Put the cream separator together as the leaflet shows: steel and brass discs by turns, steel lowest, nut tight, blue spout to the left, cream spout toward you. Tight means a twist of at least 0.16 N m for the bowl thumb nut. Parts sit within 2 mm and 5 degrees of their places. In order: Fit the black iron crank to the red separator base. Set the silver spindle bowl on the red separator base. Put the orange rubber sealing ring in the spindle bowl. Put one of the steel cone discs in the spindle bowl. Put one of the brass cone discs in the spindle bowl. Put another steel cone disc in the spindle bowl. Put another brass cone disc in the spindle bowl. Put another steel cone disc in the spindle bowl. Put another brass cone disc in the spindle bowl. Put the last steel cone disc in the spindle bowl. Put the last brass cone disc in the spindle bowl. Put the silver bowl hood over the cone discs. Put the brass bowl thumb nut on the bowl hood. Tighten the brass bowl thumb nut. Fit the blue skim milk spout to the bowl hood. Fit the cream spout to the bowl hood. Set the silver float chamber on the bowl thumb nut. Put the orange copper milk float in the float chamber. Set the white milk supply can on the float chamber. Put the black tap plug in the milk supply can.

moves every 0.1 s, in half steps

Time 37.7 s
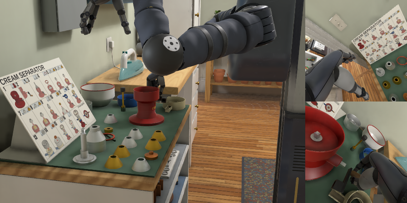C515 R503604661500600500402500521005t515533624i516560625m506545563r490542556l478542551e584526707 L468519522500600499598500482096t515512623i521394624m504394625r487393622l472396602e509527463

R504432472500506500500
R504418461500508500500
R505414448500510500500e451484494
R509424433501514498500e423486488
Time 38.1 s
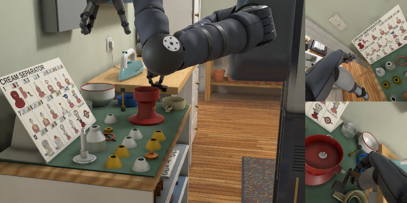C515 R503586652500600500404500527004t515533624i516560625m506545563r490542556l478542551e581523707 L468519522500600499598500482096t515512623i521394624m504394625r487393622l472396602e509527463

R509440420501518498500e396494475
R509464405498520499500e374504460
R508486396500522500500e355514442
R509500392501522498500e349522418
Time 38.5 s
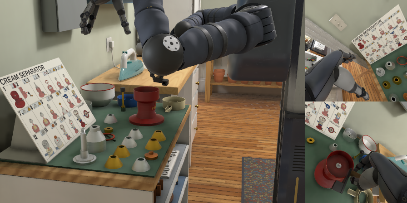C515 R505578636500600499408500539004t515533624i516560625m506545563r490542556l478542551e557523700 L468519522500600499598500482096t515512623i521394624m504394625r487393622l472396602e509527463

R509508392501522498500e361530406
R510524397500520500500t503518493r500501499e378526393
R510544407500518500500e398506392
R510568429500516500500e423492410
